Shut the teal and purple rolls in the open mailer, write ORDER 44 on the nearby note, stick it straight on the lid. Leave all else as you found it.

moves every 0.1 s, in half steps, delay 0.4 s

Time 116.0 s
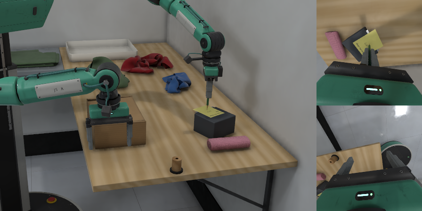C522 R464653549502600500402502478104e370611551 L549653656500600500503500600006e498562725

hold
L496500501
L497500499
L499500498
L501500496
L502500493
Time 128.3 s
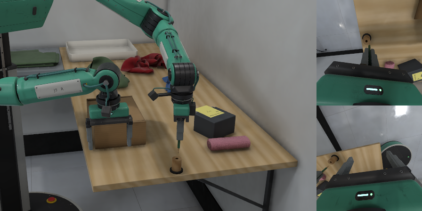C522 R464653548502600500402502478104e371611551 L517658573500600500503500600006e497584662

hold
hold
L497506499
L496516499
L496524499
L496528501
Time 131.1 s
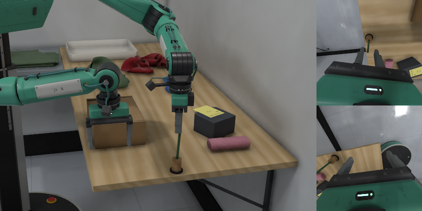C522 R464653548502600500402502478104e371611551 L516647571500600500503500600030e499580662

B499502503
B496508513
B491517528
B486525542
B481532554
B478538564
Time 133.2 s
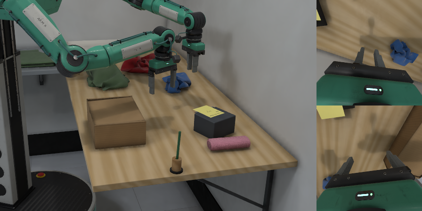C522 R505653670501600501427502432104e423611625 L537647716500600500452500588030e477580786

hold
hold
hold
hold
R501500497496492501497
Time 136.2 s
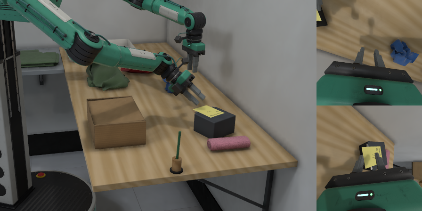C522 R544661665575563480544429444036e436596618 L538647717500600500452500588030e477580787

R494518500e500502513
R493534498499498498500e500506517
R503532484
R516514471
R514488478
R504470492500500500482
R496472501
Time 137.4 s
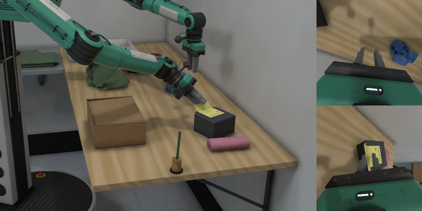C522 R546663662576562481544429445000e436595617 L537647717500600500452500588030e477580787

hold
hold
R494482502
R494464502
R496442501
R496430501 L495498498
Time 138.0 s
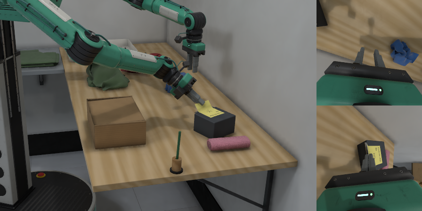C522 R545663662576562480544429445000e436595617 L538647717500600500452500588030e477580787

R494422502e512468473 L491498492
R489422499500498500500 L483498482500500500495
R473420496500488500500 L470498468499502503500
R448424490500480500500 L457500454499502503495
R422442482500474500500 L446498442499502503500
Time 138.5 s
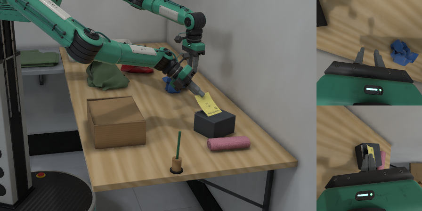C522 R544651663576562481544429445000e437590611 L537647716500600500452500588030e477580787

R404466480500470500500e450480399 L440498436499504503494
R395488479500466500500e440482400 L439498434498504505500
R393500478500464500500e431486405 L441500434496504506495
R391510478500464500500e425488412 L442500431496506508500
R391512478499464498500e423484417 L441500434496506508500
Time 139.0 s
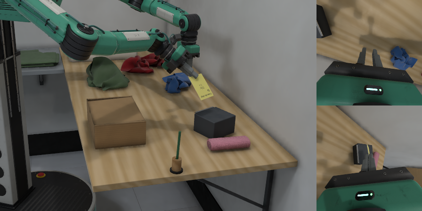C522 R532633660578562492552429453000e431584590 L528647706498600499453500588014e477583782

R390514481499462498500e423478423 L441498432496506508500
R389518479500460500500 L441500434496506508497
R391518478502458499500 L441498434496508508500
R391516478502458499500 L440500436497508510495
R388510477500456500500 L437500435495508510500
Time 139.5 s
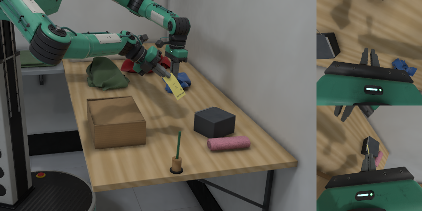C522 R508634655578562514563428469000e416581570 L515647690493600496457500590009e477586775

R390504475500456500500 L438500437496508512500
R392508476500456500500 L436498437496508512500
R399514478500458500500 L437498439496510512500
R422514482500466500500 L437498439496510512500
R448508490502478499500 L439498441494510513500
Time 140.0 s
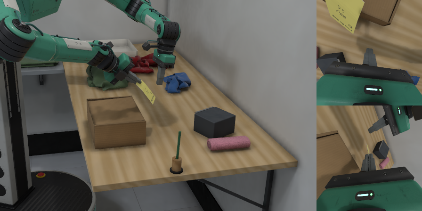C522 R480637649568561541569428494000e394572553 L499647672484599494463500593000e476590762

R473504496500488500500 L443498444496510512500
L450498452496508512500e490502453
L461498467497506510500
L477498483
L487498494
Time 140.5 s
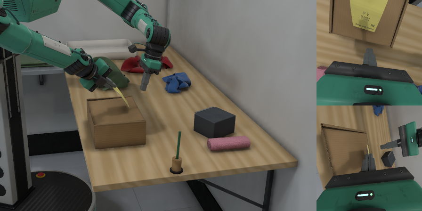C522 R457640643552560560567427515000e382559544 L482647653472596492472500596000e472594746

L495498498
L498498501
hold
hold
hold
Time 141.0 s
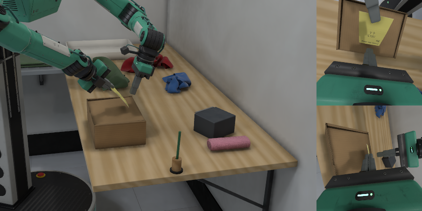C522 R457640642551561561567427517000e383558544 L475647646466594492476500597000e471594741

hold
R500500506 L500498506
R501500508
hold
L499498503
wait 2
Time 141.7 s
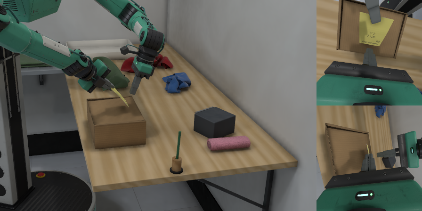C522 R457640643551561561567427517000e383558544 L475647647467594492476500597000e471594741

R494506502
R491518499
R486532496 L494502502
R484544495 L485508501
R484548495 L473518496
R482546496 L462526494
R484538497 L458534495
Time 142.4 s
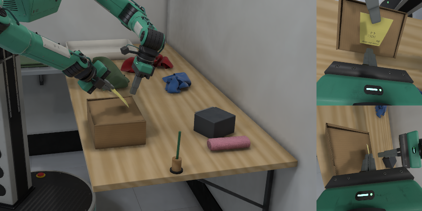C522 R456643643551561561567427517000e382561545 L475648647467594492476500597000e471594742

R487530498 L461538497
R492520501 L472534497
L487526500
L494518502
hold
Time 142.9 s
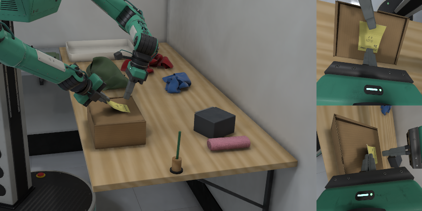C522 R453654641551561561567427517000e378569546 L468653645466594492476500597000e468598741

hold
hold
hold
hold
L501500502
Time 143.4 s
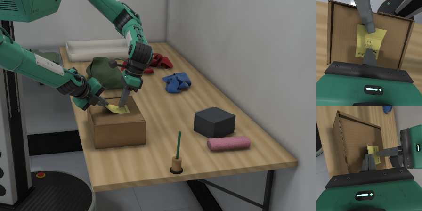C522 R452656641551561561567427517000e377571547 L465660645466594492475500597000e466601740

L501504502
L499506503
L497508503
L499508503
L499508503
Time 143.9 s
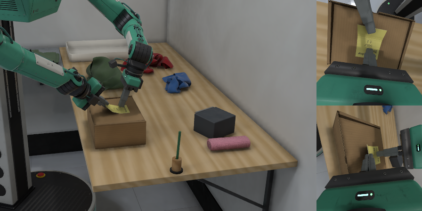C522 R452656641551561561567427517000e377571547 L465660645466594492475500597000e466601740

L499508503
L499498503
hold
hold
hold
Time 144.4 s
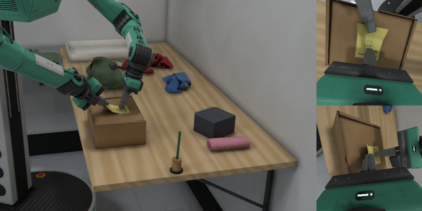C522 R452656641551561561567427517000e377571547 L465662645466594492475500597000e465601740

hold
hold
R503492503500500500516
R506486504 L499500503
R496478501
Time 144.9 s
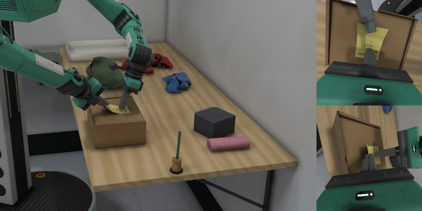C522 R452656641551561561567427517000e377571547 L465662645466594492475500597000e465601740

R478470497500500500507
R456452494
R444434490500500500512 L499500503500502500500
R439422487
R441420489500500500505 L497498503
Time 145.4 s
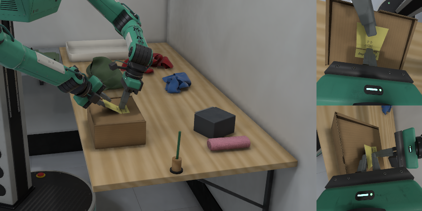C522 R452654641551561561567427516016e377569546 L465662645466594492475500597000e465601740

R451436494 L496492508
R467456497 L495484516
R484478501 L495488527
L494500532
R499498504 L494510525
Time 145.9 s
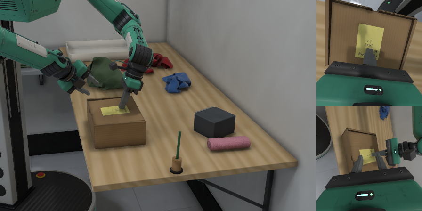C522 R437636637551561561567427516040e362552540 L465662645466594492476500597000e465601740

L496510512
L499506503
L499500498
L502492487
L505484473
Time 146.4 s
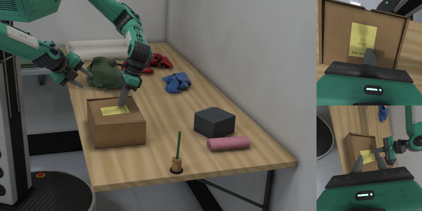C522 R435632637551561561567427516040e360550540 L464661650466594492476500597000e465603746

L511488452
L511500441
L507508459
L502508487
L499506503
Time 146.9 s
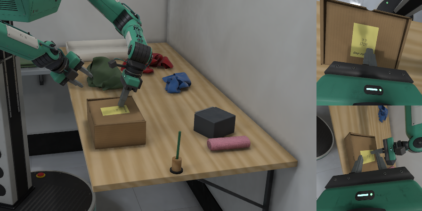C522 R434632637551561561567427516040e360550540 L464661647466594492476500597000e466602743

L499498504
L499486504
L499466503500500500512
L501438502
L503416503500500500522
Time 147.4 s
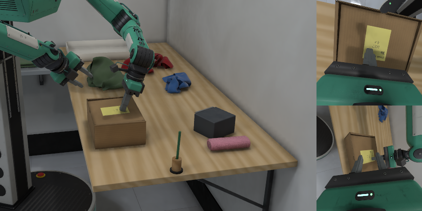C522 R434632637551561561567427516040e360550540 L466662639466594492476500597000e464600733

L508404506
L510408505500498500508
L508428504
L505452502
L501474502
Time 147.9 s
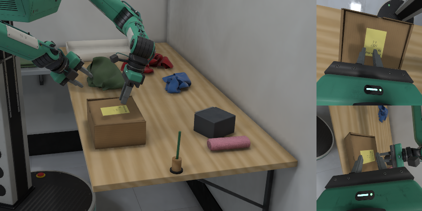C522 R434632637551561561567427516040e360550539 L467648639466594492476500597032e469595735

L499490503
hold
hold
hold
hold
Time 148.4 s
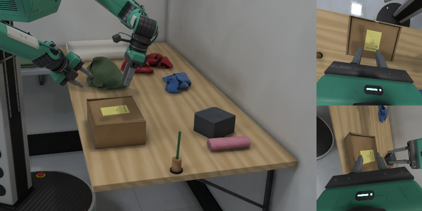C522 R434632637551561561567427516040e360550539 L469635639466594492476500597040e471591735

hold
hold
hold
hold
hold
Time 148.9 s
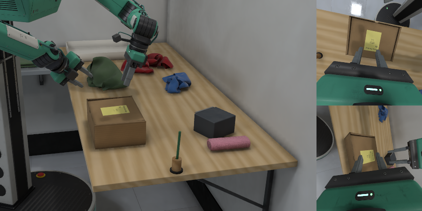C522 R434632637551561561567427516040e360550539 L469635640466594492476500597040e471592735

hold
hold
hold
hold
hold
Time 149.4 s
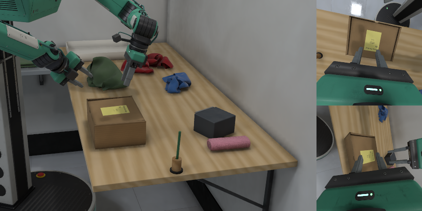C522 R434632637551561561567427516040e360550539 L469635640466594492476500597040e471592735

done
